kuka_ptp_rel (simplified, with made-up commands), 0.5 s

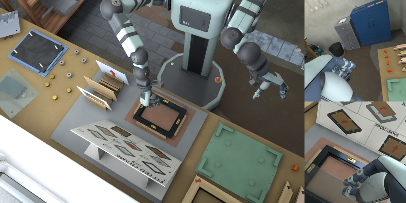R joints 120 20 57 96 44 -12 14, 522 -23 122, -30 48 -83, 89 -17 -42, 0, tips 13 29 105, 20 40 105, 5 42 105, -8 36 47. L joints 168 4 8 98 77 -39 63, 439 386 384, 38 18 -91, 43 -90 0, 81, tips 13 10 103, 18 -89 104, 3 -89 105, -11 -90 102. Torso joints 680. Base. Camera 934 213 1265, -33 -21 -92, -41 91 -6

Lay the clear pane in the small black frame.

R: PTP_REL {A1 -0.65, A2 -3.55, A3 -2.44, A4 -4.46, A5 -0.34, A6 -2.03, A7 -6.16}
R: GRIP(21.6)
R: SET_thumb({thumb_x 0.2, thumb_y -12.0, thumb_z -0.2})
R: SET_index({index_x -0.5, index_y 16.5, index_z 0.1})
R: SET_middle({middle_x 0.0, middle_y 11.9, middle_z 0.0})
R: SET_ring({ring_x 0.0, ring_y -0.6, ring_z 4.2})
